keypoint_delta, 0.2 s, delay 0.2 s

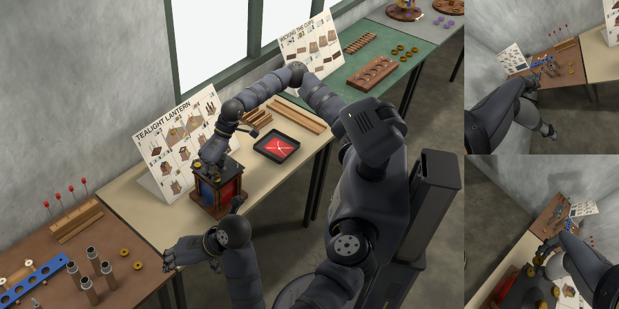R -55 1050 978, -1 100 1, -62 0 -79, 16, tips 14 29 125, 24 61 126, 6 59 125, -10 42 56, -22 42 51. L -94 939 570, 0 100 0, 97 0 -26, 96, tips 15 12 123, 21 -106 124, 4 -106 125, -13 -107 122, -28 -104 102. Base. Camera 1287, 0 70 71, 100 0 0

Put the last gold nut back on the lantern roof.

R559506577481500491523500505t502515496i499491497m500495498r500500500l501499501 L500500500499500500499500500 B500500500
